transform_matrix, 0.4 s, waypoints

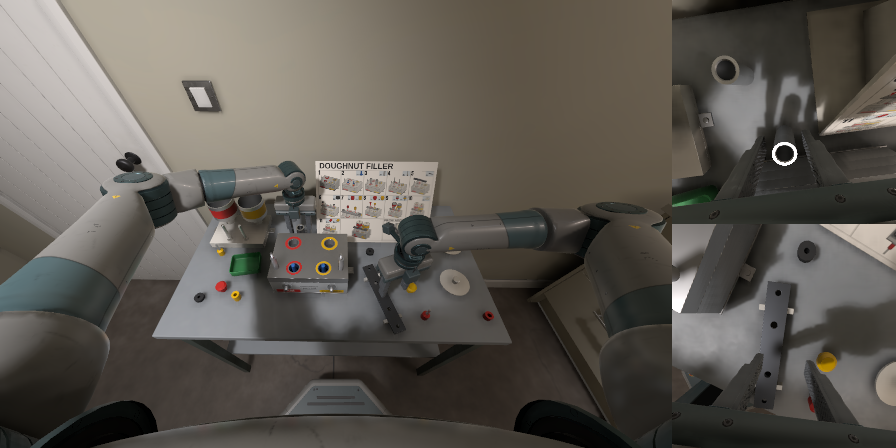R 430 -173 69, 0 0 -100, 32 -95 0, 62. L 666 131 45, 0 0 -100, -1 -100 0, 54. Base. Head 0 49. Camera 135 -1 703, 66 0 -75, 0 -100 0
right matrix: 0.948 0.318 0.004 0.430 0.318 -0.948 0.001 -0.173 0.004 0.000 -1.000 0.069; gripper: 0.062
left matrix: 1.000 -0.013 -0.004 0.666 -0.013 -1.000 0.002 0.131 -0.004 -0.002 -1.000 0.045; gripper: 0.054
base: 0.000 0.000 0.000
head: -0.001 0.850

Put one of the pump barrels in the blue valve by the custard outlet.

left matrix: 1.000 -0.013 -0.004 0.666 -0.013 -1.000 0.001 0.131 -0.004 -0.001 -1.000 0.052; gripper: 0.000
head: -0.003 0.849
